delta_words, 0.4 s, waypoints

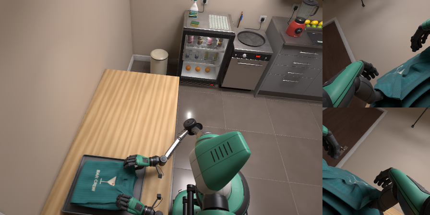R -144 1271 605, -84 51 -16, -51 -86 -4, 43, tips 15 18 124, 21 76 126, 4 76 125, -12 76 121, -28 78 109. L -156 1274 417, -79 52 33, 51 85 -13, 43, tips 15 -18 124, 21 -76 125, 4 -76 125, -12 -76 121, -28 -78 109. Base. Camera 1364, 4 75 66, 100 -5 0

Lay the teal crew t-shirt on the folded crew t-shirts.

R right 15 away 3 tipleft 1 close 1t500500500i500500500m501500500r500500500l500500500 L right 15 near 5 tipleft 1 close 1t500499500i500499500m500500500r500500500l500500500 B500500500
